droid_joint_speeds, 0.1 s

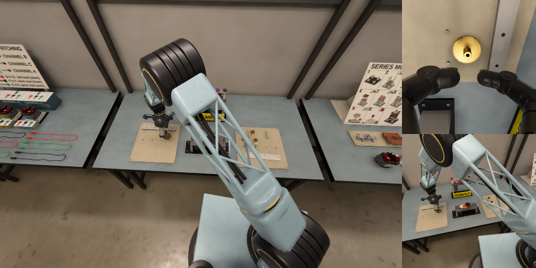R joints -53 53 -8 90 6 35 36, 579 539 943, 6 0 -100, 99 12 6, 21, tips 0 -24 158, 30 125 157, 0 21 160, -30 124 157. Torso joints 650. Base. Camera 11 217 1790, 56 10 -82, 17 -99 0

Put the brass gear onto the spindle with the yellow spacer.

[-0.01, 0.14, 0.01, -0.09, 0.01, -0.05, 0.02, 0.86, 0.000, 0.000, 0.000, 0.000, 0.000, 0.000, 0.000, 0.000, 0.000, 0.000, 0.000, 0.000, 0.001, 0.000, 0.000, 0.00]
